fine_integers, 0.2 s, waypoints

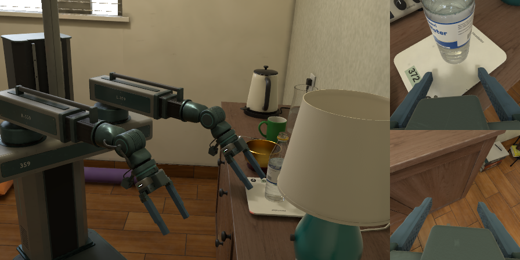R 654 -21 840, 63 15 -77, 24 -97 0, 80. L 657 306 855, 69 15 -70, 22 -98 0, 80. Camera 1320 -613 1446, -67 65 -36, 68 73 5
65362,-2071,84009,-28574,-3529,-10426,8000,65737,30565,85486,-28086,-3138,-11739,8000

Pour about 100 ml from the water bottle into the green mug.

65374,-2066,84013,-28582,-3530,-10407,8000,67757,30820,85918,-27866,-3104,-12158,8000
